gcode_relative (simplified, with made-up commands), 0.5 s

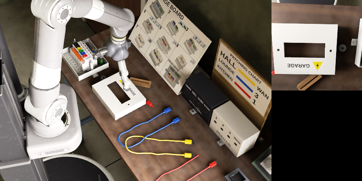R 338 239 145, -16 -6 -99, -34 94 0, 152, tips 0 -108 166, 30 106 168, 0 106 168, -30 105 169. Camera 188 -936 1521, 13 60 -79, 98 -20 0

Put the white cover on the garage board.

G91 G1 X7.8 Y-16.5 Z-0.5 A0.4 B0.2 C-41.1 S152.3
